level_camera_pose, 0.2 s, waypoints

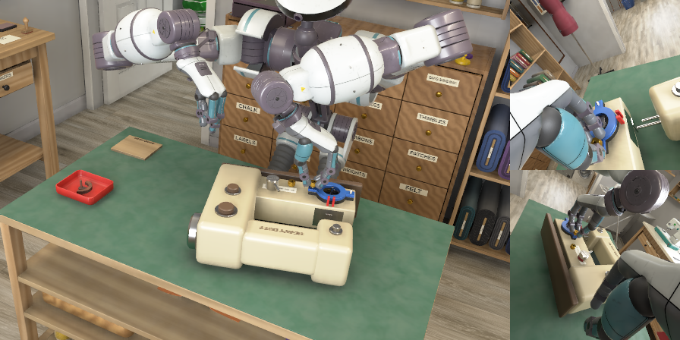R -67 670 1331, -1 100 0, 62 0 -79, 5, tips 22 40 153, 24 77 155, 9 54 93. L 203 733 1193, 2 100 0, -99 2 -14, 8, tips 22 -44 153, 34 -71 154, 9 -73 155. Base. Camera 874, 4 52 86, 100 -8 0
R483667583499600500562500421005t500500500i500500500m500500500 L551683548502600500401502486008t500500500i500500500m500500500 B500500500

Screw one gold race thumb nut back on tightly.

R483668583 L551683548503600500401503487000t500492498i499505499m500504498
